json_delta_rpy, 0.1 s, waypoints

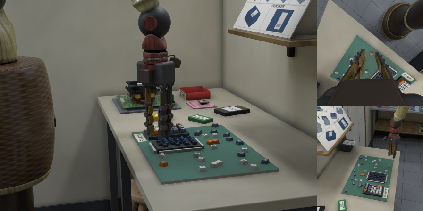R 454 -249 122, -1 -1 -100, -60 80 0, 34. Base. Camera 131 -1502 483, 25 94 -23, 96 -26 -3

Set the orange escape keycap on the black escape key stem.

{"arm": {"position": {"x": 11.3, "y": 13.9, "z": -30.1}, "rotation": {"roll": 0.4, "pitch": -0.5, "yaw": -10.4}, "grip": 0.19}, "base": {"forward": 1.0, "left": -0.2, "turn_left": 0.0}}
